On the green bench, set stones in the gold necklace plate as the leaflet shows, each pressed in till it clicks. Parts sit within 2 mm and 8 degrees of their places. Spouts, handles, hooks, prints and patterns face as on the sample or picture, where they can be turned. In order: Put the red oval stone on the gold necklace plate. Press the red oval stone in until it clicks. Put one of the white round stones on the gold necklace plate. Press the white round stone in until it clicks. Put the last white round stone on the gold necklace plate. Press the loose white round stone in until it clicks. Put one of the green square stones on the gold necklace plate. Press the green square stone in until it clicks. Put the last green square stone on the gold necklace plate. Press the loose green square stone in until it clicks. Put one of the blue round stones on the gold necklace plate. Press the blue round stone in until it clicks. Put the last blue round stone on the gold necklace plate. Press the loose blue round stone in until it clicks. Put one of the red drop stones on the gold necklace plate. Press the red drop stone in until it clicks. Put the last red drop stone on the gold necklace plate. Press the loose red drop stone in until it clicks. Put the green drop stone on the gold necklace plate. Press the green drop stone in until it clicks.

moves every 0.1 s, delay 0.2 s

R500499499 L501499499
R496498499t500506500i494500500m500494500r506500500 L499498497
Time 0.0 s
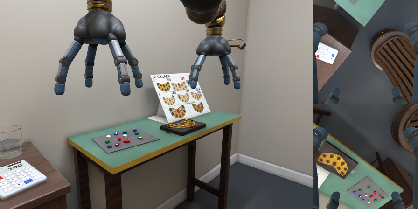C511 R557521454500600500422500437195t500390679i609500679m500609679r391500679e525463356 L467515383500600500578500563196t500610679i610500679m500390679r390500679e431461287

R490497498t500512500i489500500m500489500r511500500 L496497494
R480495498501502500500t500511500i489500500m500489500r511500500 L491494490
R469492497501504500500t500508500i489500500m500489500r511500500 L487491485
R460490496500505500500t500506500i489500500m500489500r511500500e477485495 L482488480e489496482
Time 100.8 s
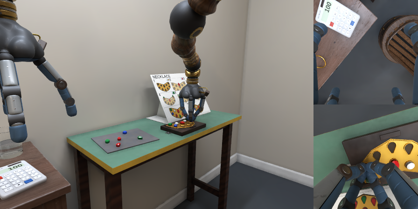C511 R548571509500600500404500527001t500491680i512501680m501512680r489501681e526470412 L432527345500600500578500563196t500610679i610500679m500390679r390500679e408476247

R499490498t500499500i501500500m500502500r499500500
R494487495t500498499i502500499m500502499r498500499
R487488491t500494498i505500498m500505498r495499498
R474492484500501500500t500490499i509499499m499509499r491499498e481497485
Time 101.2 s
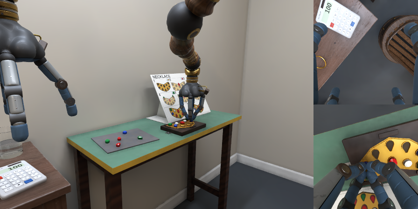C511 R547569509500600500404500527006t500489681i514501681m501514681r487501682e524470411 L432527346500600500577500563196t500610679i610500679m500390679r390500679e407477246

R462495478t500492499i507499499m499506499e476498479
R454497476500501500500i504499500r495499500e476500474
R452500475500502500500e478500473
R451501473e479499474
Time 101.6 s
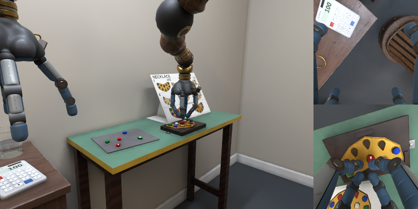C511 R534566501500600500404500528021t500480679i521500679m500521679r480500679e516469403 L432527345500600500577500563196t500610679i610500679m500390679r390500679e408477246

R452501473499502500500e481498475
R452501474499502500500e483497477
R452501474500503500500e484496478
R452501474e485496479
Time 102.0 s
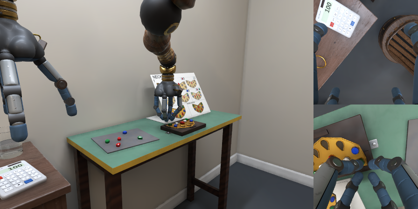C511 R512566489500600500405500531022t500479679i521500679m500521679r479500679e506469390 L432527345500600500578500563196t500610679i610500679m500390679r390500679e407476246

R452501474500502500500r500500499e487496481
R452501474499502501500e488495483
R452501474499502501500e489494485
R453501474500502500500e490494486
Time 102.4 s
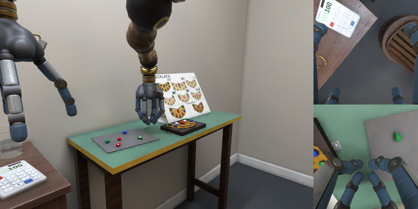C511 R490567478501600501406500534022t500479679i521500679m500521679r479500679e499468378 L432527345500600500578500563196t500610679i610500679m500390679r390500679e408476246

R453501475500502500500e491493488
R457501477e493494491
R463501479500501501500e494495494
R473500484
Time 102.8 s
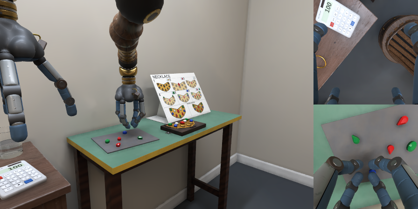C511 R469568466501600500407500537022t500479679i521500679m500521679r479500678e494465370 L432527345500600500578500563196t500610679i610500679m500390679r390500679e408476246

R483499490
R493499496
R499499499
hold
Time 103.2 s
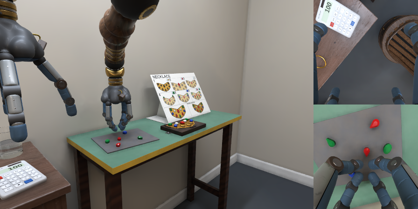C511 R458568460500600501407500538022t500479679i521500679m500521679r479500678e492464367 L432527345500600500578500563196t500610679i610500679m500390679r390500679e408476246

hold
hold
hold
R502499500
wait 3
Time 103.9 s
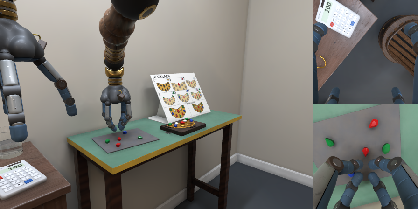C511 R458568460500600500407500538022t500479679i521500679m500521679r479500678e492464366 L432527345500600500578500563196t500610679i610500679m500390679r390500679e408477246

R504502495500501500500
R506506489
R507510485500502500500
R507514484
R506516489500501500500
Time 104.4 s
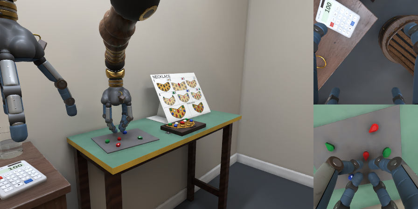C511 R460570457500600501408500539022t500479679i521500679m500521679r479500678e492465364 L432527345500600500578500563196t500610679i610500679m500390679r390500679e408476246

R504514495
R502510498
R502507500
hold
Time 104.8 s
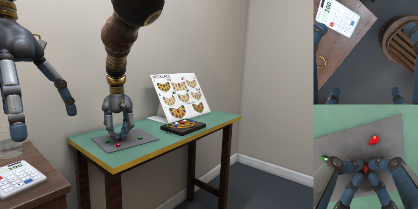C511 R461576453500600501408500540022t500479679i521500679m500521679r479500678e494469361 L432527345500600500578500563196t500610679i610500679m500390679r390500679e408476246

Ri499500500
hold
hold
Rt500505500i495500500m500495500r504500500
hold
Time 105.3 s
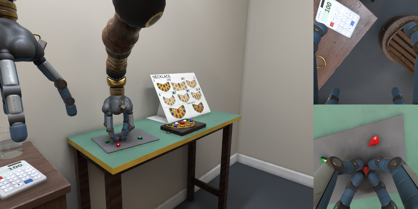C511 R461577454500600500408500540022t500479679i521500679m500521679r479500678e494469361 L432527345500600500578500563196t500610679i610500679m500390679r390500679e408476246

Rt500504500r504500500
Rt500503499i494500498m500495498r504500499
Rt500504497i492500496m500494496r505500497
Ri495500497
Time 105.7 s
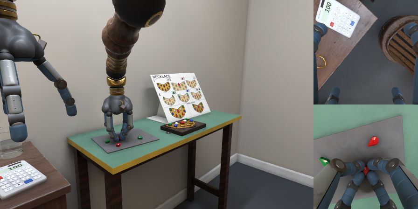C511 R461577453500600500408500540014t500484679i518500679m500517679r483500679e494469361 L432527345500600500578500563196t500610679i610500679m500390679r390500679e408477246

Rt500504498i495500498m500494497r505500498
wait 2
R502497500
R503492500e495494502
R505485502e494492500
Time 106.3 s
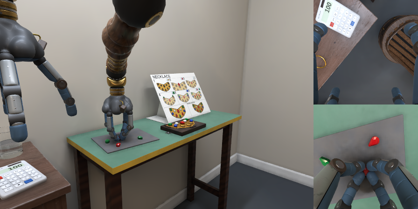C511 R461577453500600500408500540012t500484678i516500679m500516678r484500678e494469361 L432527345500600500578500563196t500610679i610500679m500390679r390500679e408477246

R509480504500499500500i497500498m499495498r504500498
R517479509500497500500m499496498r503500498
R525480513500496500500t500503499
R535484519499494500500m499495498
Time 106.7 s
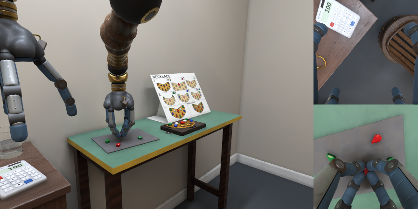C511 R463573454500600500408500540012t500484678i516500679m500516678r484500678e493467360 L432527345500600500578500563196t500610679i610500679m500390679r390500679e408476246

R542489523499493500500r504500498e505502517
R545494525500493500500t500504498i496500498m499494497r505500498e508504520
R546497525500492500500e511506522
R547498525500491499500e513507524
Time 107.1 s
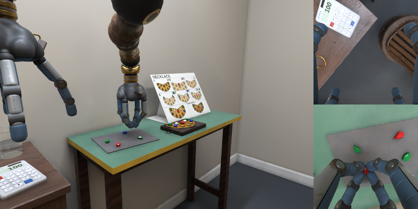C511 R477565463500600500405500532012t500484679i516500678m500516679r484500678e494468363 L432527345500600500578500563196t500610679i610500679m500390679r390500679e408477246

R547498525500491500500t500503498i497500499m499495498r504501498e514507525
R546497525500492500500i498500499r503501498e515506526
R547498525500492500500m499496498e516505527
R547498526501492500500i497499499m499495497r504501498e517505528
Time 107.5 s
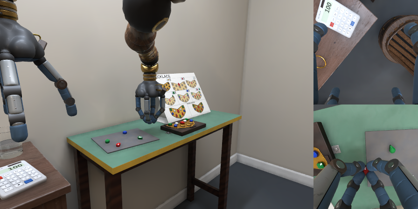C511 R496564474500600500402500519012t500485679i516500678m500516679r484499678e498471372 L432527345500600500578500563196t500610679i610500679m500390679r390500679e408477246

R546498525501493500500t500504498i496499498m499494496e518504528
R541498522500494500500e517502527
R535498519500495500500r505501497e515501524
R526499514
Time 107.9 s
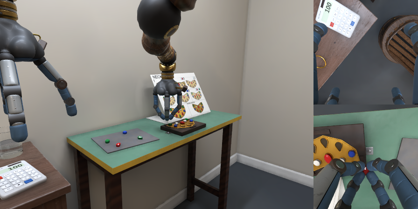C511 R514564484500600500400500508012t500484678i516500679m500516679r484500678e505473384 L432527345500600500578500563196t500610679i610500679m500390679r390500679e408476246

R517499509501499500500
R508499504
hold
R501499499
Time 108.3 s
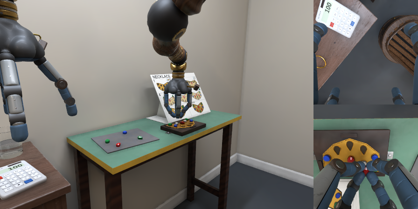C511 R528563493500600500400500502012t500485678i516499678m500516678r484500678e510473391 L432527345500600500578500563196t500610679i610500679m500390679r390500679e408477246

hold
R501500499
R504502496500499500500
R507504493
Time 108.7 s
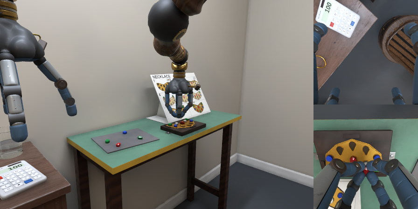C511 R528563493500600500400500502012t500485678i516499678m500516678r484500678e511473391 L432527345500600500578500563196t500610679i610500679m500390679r390500679e408477246

R511508489
R514511487
R512513490e504506496
R506513494
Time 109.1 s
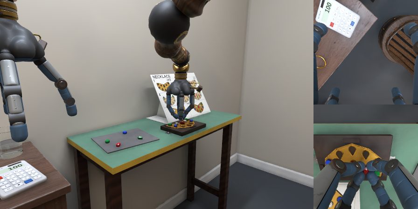C511 R531565490500600500400500501012t500485678i516499678m500516678r484500678e511476389 L432527345500600500578500563196t500610679i610500679m500390679r390500679e408477246

R503510498
R502507499
R501505499
R501503499
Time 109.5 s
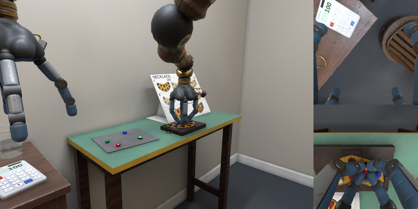C511 R534571487500600500400500501012t500485678i516499678m500516678r484500678e513478387 L432527345500600500578500563196t500610679i610500679m500390679r390500679e408476246

R501502500
R501501500
hold
R501500499t499505498i497500499
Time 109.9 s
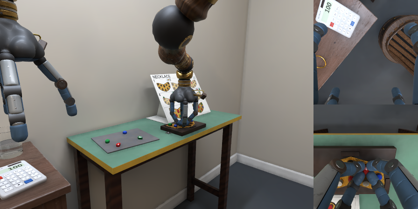C511 R534572487500600500400500501012t500485678i516499678m500516678r484500678e514479387 L432527345500600500578500563196t500610679i610500679m500390679r390500679e408476246

hold
hold
Rt500503498i498499499m500495498r504500498
Rt500501499i499500499m500498499r501500499
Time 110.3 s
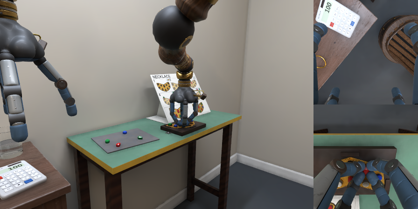C511 R534573487500600500400500501012t500485679i516500679m500516678r484500678e514479387 L432527345500600500578500563196t500610679i610500679m500390679r390500679e408476246

Rt500499500i501500500m500501500r499500500
Rt500499500i501500500r498500500
Rt500498500i502500500m500502500r498500500
Rt500498500i502500500m500502500r498500500
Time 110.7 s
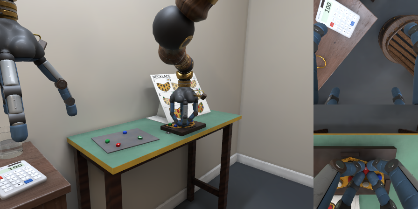C511 R534573487500600500400500501013t500484679i517500679m500517679r484500678e514479387 L432527345500600500578500563196t500610679i610500679m500390679r390500679e408476246

Ri502500500
Rt500498500
R501499500i501500500r499500501
R501495500
R501491500
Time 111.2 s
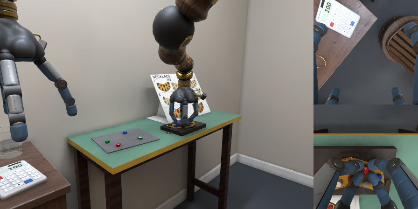C511 R534573487500600500400500501019t500481679i519500679m500519679r481500678e514479387 L432527345500600500578500563196t500610679i610500679m500390679r390500679e408476246

R501493499
hold
hold
R501500500
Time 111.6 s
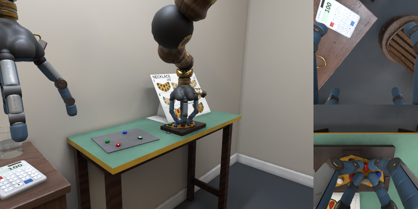C511 R534570487500600500400500501019t500481679i520500679m500519679r480500679e513479387 L432527345500600500578500563196t500610679i610500679m500390679r390500679e408476246

Rt500503500i497500500m500497500r503500500
R501498500t500505500i495500500m500495500r505500500
R501496499i495500500
R501496499t500505500i494500500m500495500r505500500
Rt500505500i494500500m500495500r505500500
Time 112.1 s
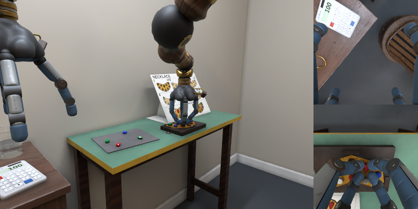C511 R534570487500600500400500501015t500483679i518500679m500517679r482500679e513478387 L432527345500600500578500563196t500610679i610500679m500390679r390500679e408476246

R501499500t500505500i494500500m500495500r505500500
R501500500t500505500i493500500m500494500r506500500
Rt500506499m500493499r507500499
R501501499t500505498i493500496m500494497r506500497
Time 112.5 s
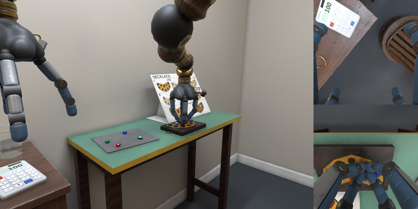C511 R534569487500600500400500501005t500488679i512500680m500513680r487500680e513478387 L432527345500600500578500563196t500610679i610500679m500390679r390500679e408476246

R501503499t500507496i490500494m500491495r509500495
R501505500t500507496i490500494m500491495r509500495
R501507500t500507497i490500495
R501510499t500509496i487500493m501488494r512499494e502499504
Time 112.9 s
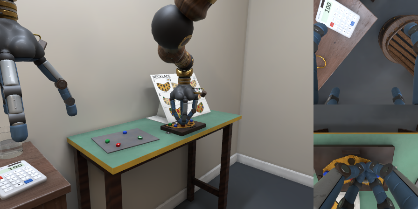C511 R534570487500600500400500501003t500489680i511500681m500511681r488500681e513479387 L432527345500600500578500563196t500610679i610500679m500390679r390500679e408476246

R502514499
R502517499
R502518499
hold
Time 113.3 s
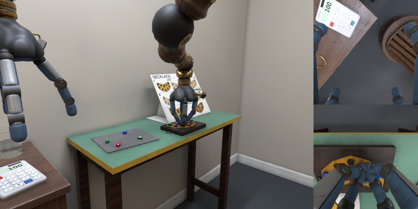C511 R534571487500600501400500501001t500490680i511500681m500511680r489501680e514478388 L432527345500600500578500563196t500610679i610500679m500390679r390500679e408476246

hold
R502510499t500504498i493500497m500494497r506500497
R502502499t500501500i499500500m499500500r500500501
R501496499t500499500i501500500m500501500r499500500
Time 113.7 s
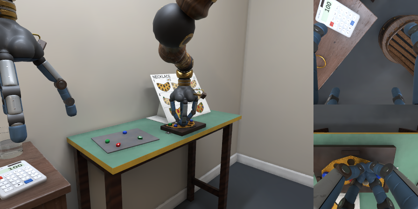C511 R534571487500600501400500501001t500490680i511500681m500510680r489501680e514478388 L432527345500600500578500563196t500610679i610500679m500390679r390500679e408476247

R500490498t500498500i501500500m500502500r498500500
R496487495500501500500t500495498i504500498m501504498r496499498
R490489491500503500500t500491498i508500498m501509498r491499498e490494494
R480493485500507500500r492499499e485492488
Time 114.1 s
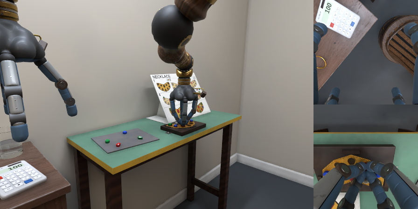C511 R534570487500600500400500501004t500488681i513501681m499512681r487501681e513478387 L432528346500600500578500563196t500610679i610500679m500390679r390500679e407477246

R469495480500512500500e482492481
R462498476500518500500r498500500e480491477
R459501473499522500500e479489476
R458500473499524500500e478486477
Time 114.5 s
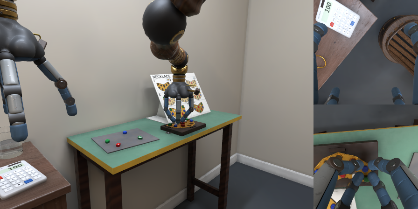C511 R525566481500600501401500512021t500480679i520501679m500520678r480500679e507476380 L432527345500600500577500563196t500610679i610500679m500390679r390500679e408476246

R458501473500526500500e479485477
R458501473500528500500e481484478
R459501473499528500500i500499499e482483480
R459501473499528500500e483483482
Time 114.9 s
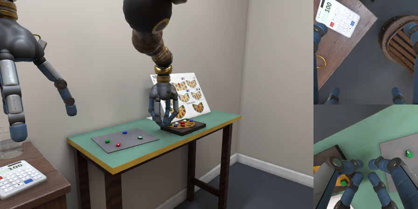C511 R506567469500600501412499547022t500479679i521501679m500521679r479500679e497471368 L432527345500600500578500563196t500610679i610500679m500390679r390500679e407477246

R458501473500527500500e485484482
R458501473500525501500e487484482
R459501473500523501500e489486484
R463501475500519500500e491489486
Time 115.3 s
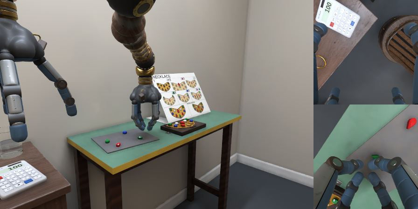C511 R488567457500600501439500579022t500479679i521500679m500521679r479500679e490463358 L432527345500600500578500563196t500610679i610500679m500390679r390500679e407477246

R469501479500515500500e493491490
R479500486499510501500
R487500491499504501500
R495500496500501500500
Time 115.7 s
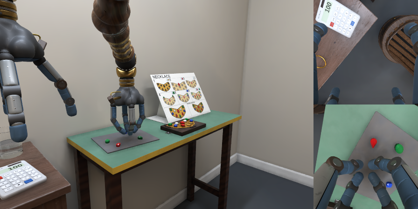C511 R471568446500600501465499594022t500479679i521500679m500521679r479500679e485458350 L432527345500600500578500563196t500610679i610500679m500390679r390500679e408477246

hold
hold
R499502494
R495505489500501500500
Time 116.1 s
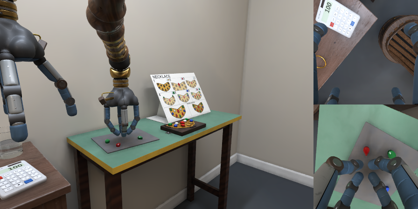C511 R467568444500600500469500595022t500479679i521500679m500521679r479500679e485457349 L432527345500600500578500563196t500610679i610500679m500390679r390500679e408476246

R493510485
R492514485500501501500
R495515490
R499514495
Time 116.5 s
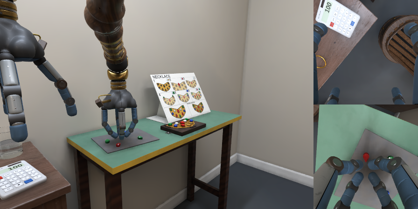C511 R465571440500600500470500595022t500479679i521500679m500521679r479500679e485458346 L432527345500600500578500563196t500610679i610500679m500390679r390500679e408476246

R501511498
R501507500
hold
R501501500500500500500
